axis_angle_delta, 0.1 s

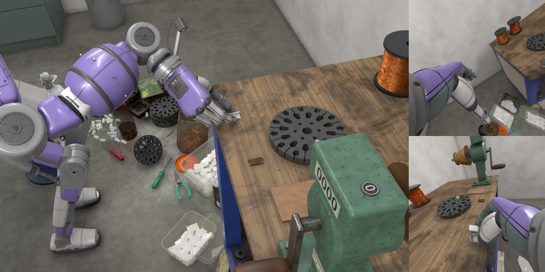R 559 -363 14, 71 0 -71, 1 -100 0, 15, tips 15 26 124, 15 69 126, 6 43 75, -10 40 66. L 481 -61 242, 0 0 -100, -100 0 0, 96, tips 15 12 123, 21 -106 124, 4 -106 125, -13 -107 122. Camera 442 -985 589, 7 70 -71, 98 -18 -8

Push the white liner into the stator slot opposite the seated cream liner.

right position: 0.0 0.0 0.0; gripper: 0.8; thumb: 0.0 0.5 0.0; index: 0.0 -0.6 0.0; middle: 0.0 0.0 0.1; ring: 0.0 0.0 0.0
left position: 0.0 0.0 0.0
